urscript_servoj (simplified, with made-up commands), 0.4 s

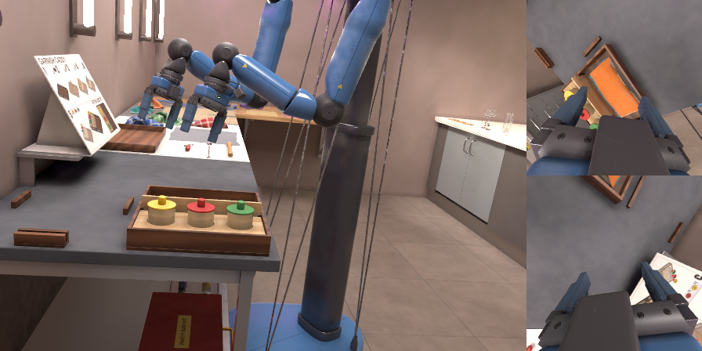R joints 0 3 116 4 -100 -100, 503 -198 1056, 33 7 -94, 92 20 34, 94. L joints -37 7 111 -16 -104 -47, 460 7 1057, 33 8 -94, -92 -19 -34, 94. Torso joints 840. Base. Camera 1033 1116 1286, -57 -78 -26, -82 56 10
right: servoj([-0.0037, 0.0471, 2.0330, 0.0727, -1.7432, -1.7538])
right: rq_move(0)
left: servoj([-0.6371, 0.1271, 1.9357, -0.2710, -1.8225, -0.8242])
left: rq_move(0)
set_torso([0.840])
set_base([0.000, 0.000, 0.0000])

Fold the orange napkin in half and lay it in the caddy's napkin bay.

halt
